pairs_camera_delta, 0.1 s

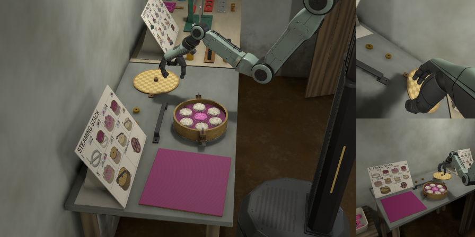R -23 -213 2108, 1 81 59, -97 -12 19, 60, tips 20 14 149, 30 94 150, 8 91 150, -13 48 80. Base. Camera 1214, 0 -80 -60

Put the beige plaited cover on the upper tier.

position x=-29 y=-17 z=+38 rotation rx=+0.8 ry=+2.8 rz=+2.9 grip=-17 thumb thumb_x=+0 thumb_y=+10 thumb_z=+0 index index_x=+0 index_y=-11 index_z=+0 middle middle_x=+0 middle_y=-5 middle_z=+0 ring ring_x=+0 ring_y=+0 ring_z=+0 | base forward=+0 left=+0 turn_left=+0.0
